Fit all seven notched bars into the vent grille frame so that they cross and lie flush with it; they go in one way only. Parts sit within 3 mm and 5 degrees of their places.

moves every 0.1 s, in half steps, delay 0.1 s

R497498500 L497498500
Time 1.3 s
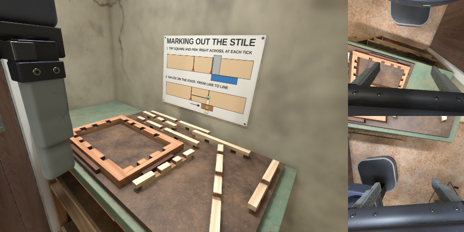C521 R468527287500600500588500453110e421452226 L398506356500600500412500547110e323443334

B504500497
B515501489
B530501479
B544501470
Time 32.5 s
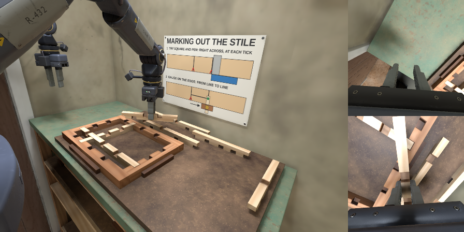C521 R483568410500600500506500600017e460471345 L379548438500600500598500483032e327449394

R488498450500462500500
R488498450500462500500
R488498450500462500500
R488500450499462502500
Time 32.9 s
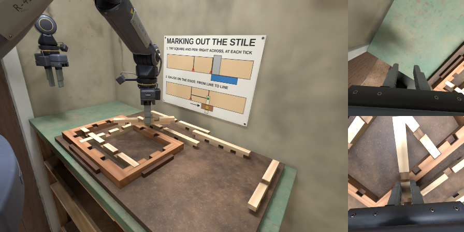C521 R481568399500600500477500597017e461465337 L379547437500600500598500483032e327449394

R488500450499464502500
R488500450500464500500
R488502450500464500500
R488506450500464500500
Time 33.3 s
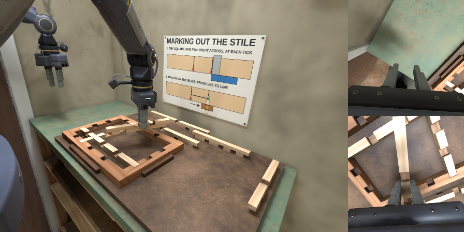C521 R478568389500600500451500587017e463461329 L379548438500600500598500483032e327449394

R488508450500466500500e499486473
R488514458500468500500
R490522465499470502500
R496520480500482500500
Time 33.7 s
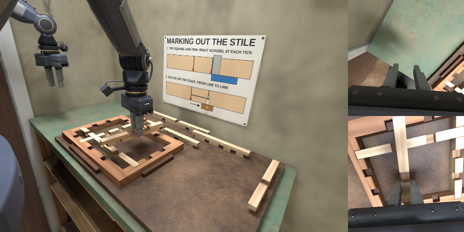C521 R475571379500600500430500571017e464458323 L379547437500600500598500483032e327449394

R498512493500494500500
hold
hold
hold
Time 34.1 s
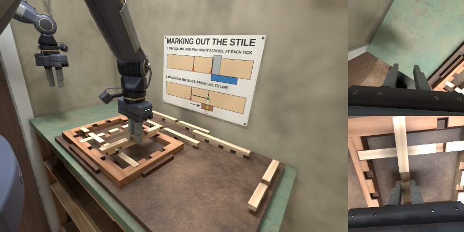C521 R475574376500600499425500566017e465459323 L379547437500600500598500483032e327449394

R501506498
R501512498
R501516498
R500516497
R500518497
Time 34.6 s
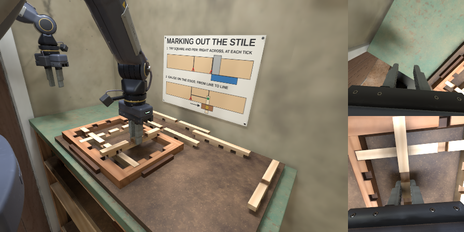C521 R475576377500600499425500566017e466460324 L379547437500600500598500483032e327449394

R500516497
R498514499
R498516499500500500500
R500516497
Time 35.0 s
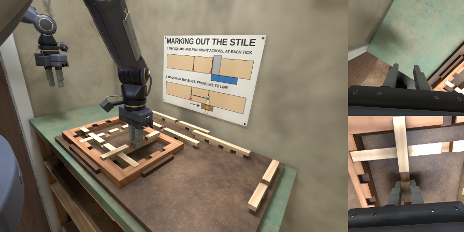C521 R475580376500600500424500566018e466461326 L379547437500600500598500483032e327449394

R501510498
hold
hold
hold
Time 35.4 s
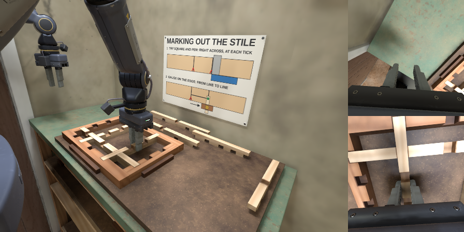C521 R475582376499600499424500565017e467463327 L379548437500600500598500483032e327449394

R500504500501500498515
hold
hold
hold
R500500497
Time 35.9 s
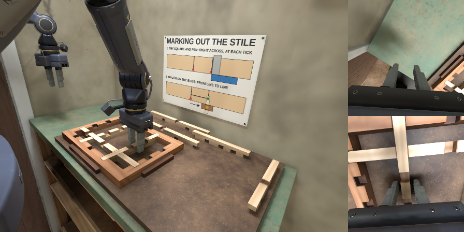C521 R475582377499600499424500565032e467463328 L379548438500600500598500483032e327449394

hold
R500484497
R498458499
R500446503500508500500
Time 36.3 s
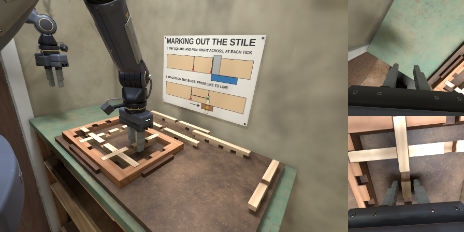C521 R475580376500600499424500565032e467462327 L379547438500600500598500483032e327449394

R505450507500524500500
R509464511500534500496
R514474517500536500500
R519478524500538500500
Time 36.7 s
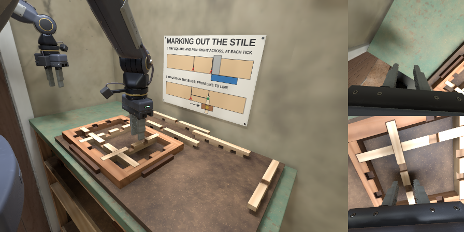C521 R477571378500600500438500578032e464458323 L379547437500600500598500483032e327449394

R520484525500538500500
R522490527501538498500
R522494527501538498500
R523494528500538500500
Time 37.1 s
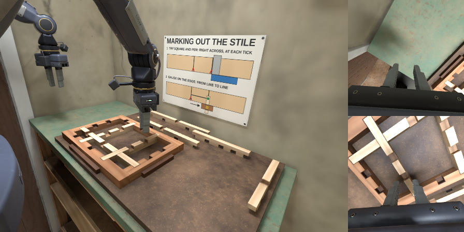C521 R481568385500600500463500593028e463459326 L379547437500600500598500483032e327449394

R523496528500538500500
R523498528500538500500e494514529
R522498530501538498500
R522498530501538498500
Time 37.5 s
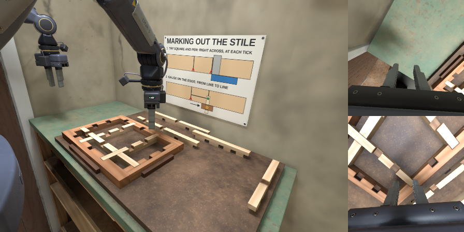C521 R487567391500600500491500600028e463462332 L379548437500600500598500483032e327449394

R523500528500538500500
R523500528500540500500
R523500528501538498500
R523502528501538498500
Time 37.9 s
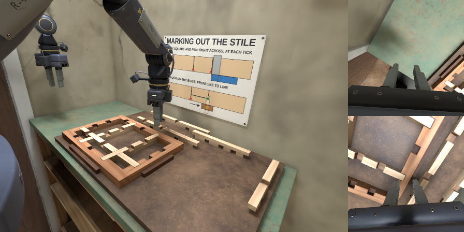C521 R492567398500600500520500598028e462466338 L379547438500600500598500483032e327449394

R523506528500538500500
R522508527500536500500
R520510525501536498500
R519516524501538498500
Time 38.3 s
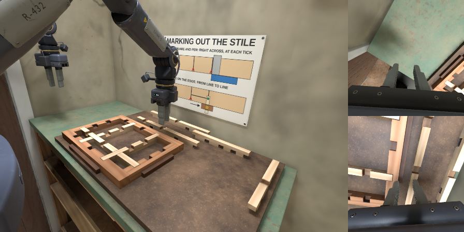C521 R497569404500600500546500589028e463471344 L379547438500600500598500483032e327449394

R514524517500536500500
R509524508500528500500
R503518503
R500508500
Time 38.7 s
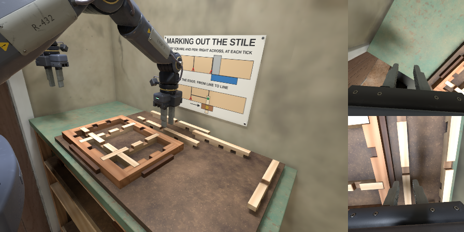C521 R499574407500600499566500575028e463477349 L379548438500600500598500483032e327449394

hold
R500500497
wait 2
R498516499502500501500
R498532499
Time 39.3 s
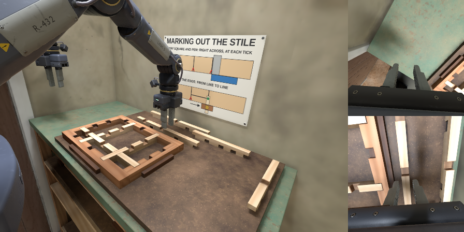C521 R500575408501600500566500575028e463478349 L379547437500600500598500483032e327449394

R500536497
R500528497
R500514497
hold
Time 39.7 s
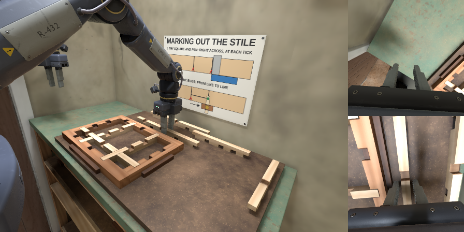C521 R499582408500600500566500575028e465481351 L379547438500600500598500483032e327449394

hold
R498498499500500500472
hold
hold
hold
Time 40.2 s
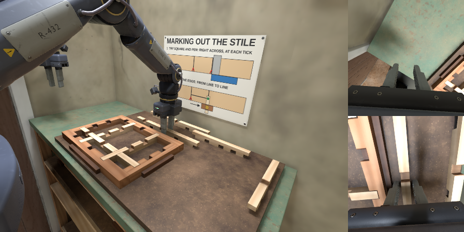C521 R499582408500600500566500575020e465481351 L379547437500600500598500483032e327449394

R500500497
hold
R500482497
R500452497
R484434491e479458482
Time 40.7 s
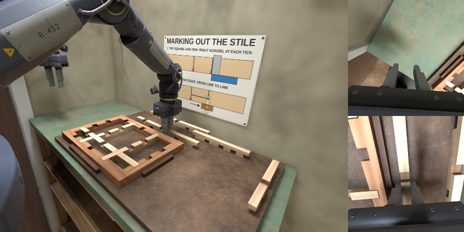C521 R499581407500600500566500575018e465481350 L379548438500600500598500483032e327449394

R457438476e467442474
R436458463e464438469
R424482456500500500500e464446469
R420496455e464454471
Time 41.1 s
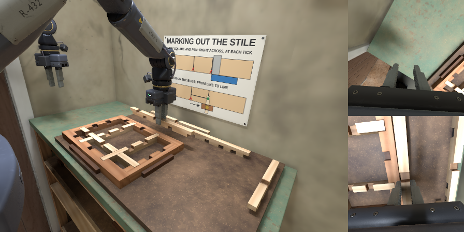C521 R491569403500600501566499575018e458469345 L379547437500600500598500483032e327449394

R416502451e463458473
R429510457
R444522467500498500500
R467522480
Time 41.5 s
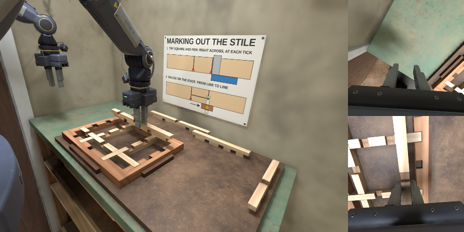C521 R474570394500600501566499575018e451460339 L379547437500600500598500483032e327449394

R487516491
R497508497
hold
hold
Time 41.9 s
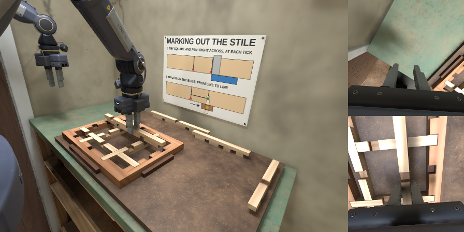C521 R470574391500600500565499576018e450460340 L379548438500600500598500483032e327449394

R501504498
R501510498499500502500
R500514500
R498518499
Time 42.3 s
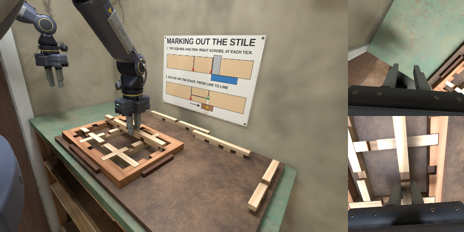C521 R470576392500600500565500576018e450461340 L379547438500600500598500483032e327449394

R500518497
R500516497
R500514497
R500514497
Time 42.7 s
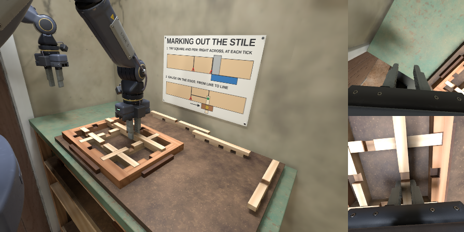C521 R470580392499600500565500576018e451463342 L379547437500600500598500483032e327449394

R498512499
R498508499
hold
hold
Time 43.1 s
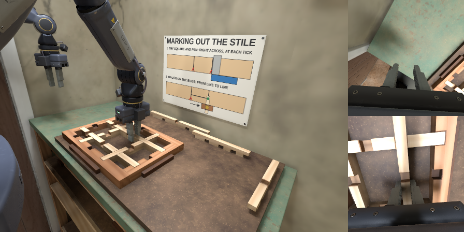C521 R470582392500600500565500576018e451464344 L379547437500600500598500483032e327449394

R501506498500500500514
hold
hold
hold
R498498499
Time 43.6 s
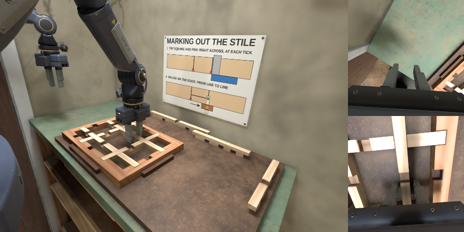C521 R471583392500600500565500576032e452464344 L379548438500600500598500483032e327449394

hold
R498492499
R500468497500502500500
R505440494500506500500
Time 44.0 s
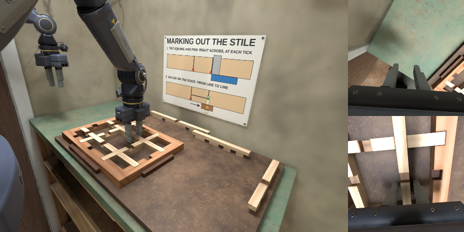C521 R470581392500600500565500576032e451464344 L379548438500600500598500483032e327449394

R528432482500518500500
R555442471500528500500
R577462460500536500500
R582484457500536500500e521498481
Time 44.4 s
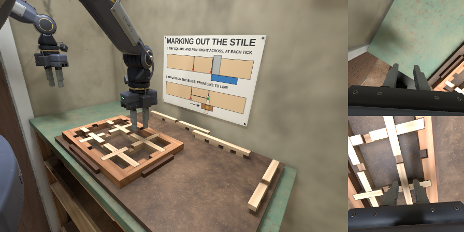C521 R478568388500600500576500565032e451458336 L379547437500600500598500483032e327449394

R587494454500536500500e525506487
R589496455500538500500
R589498452500538500500
R587498454501538498500
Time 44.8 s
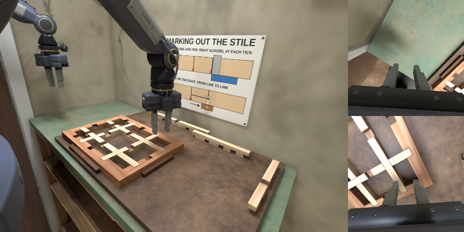C521 R497567378499600500591501541032e457459332 L379547437500600500598500483032e327449394

R587500454501538498500
R586500455500538500500
R586500455500538500500
R586498455500538500500
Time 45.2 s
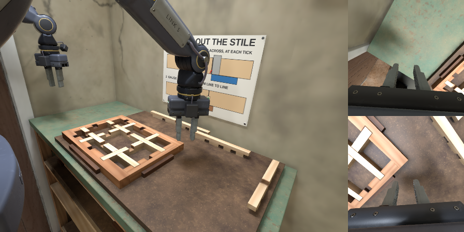C521 R516567368499600500599500513032e465462329 L379547437500600500598500483032e327449394

R589498452500540500500
R589498452501540498500e537534503
R586498455501538498500e537536503
R586500455500538500500
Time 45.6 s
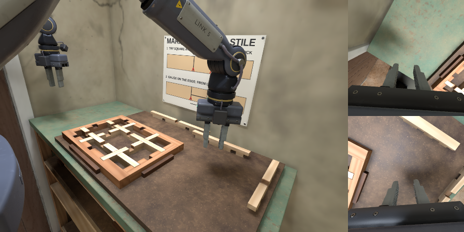C521 R535567358500600501599500484032e473469329 L379547437500600500598500483032e327449394

R586500453500538500500
R583502456501536498500
R586506455500536497500
R582514457498538499500
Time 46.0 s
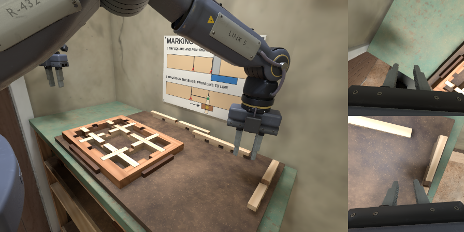C521 R554567349500600501590501457032e483479327 L379547437500600500598500483032e327449394

R563524467500536500500
R540532479501532498500
R518526489501520498500
R503514497
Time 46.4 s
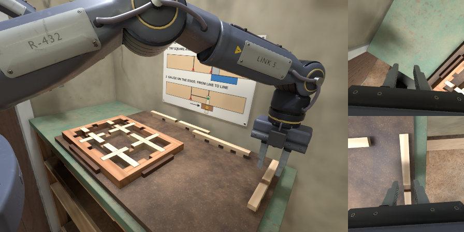C521 R566573343500600501577501436032e492493324 L379547437500600500598500483032e327449394

hold
hold
R500498500
hold
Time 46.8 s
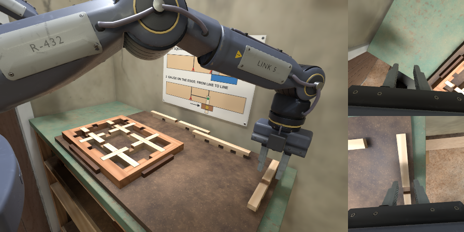C521 R567575343500600501576500435032e493495324 L379547437500600500598500483032e327449394

hold
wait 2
R496498499
hold
hold
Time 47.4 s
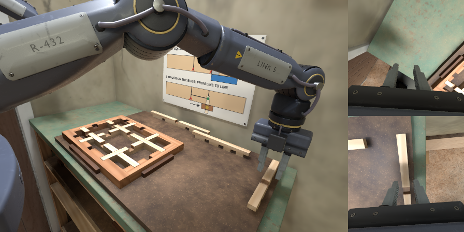C521 R567575343500600501576500435032e493495324 L379547437500600500598500483032e327449394

hold
R497516500
R497532500498500499500
R496536499
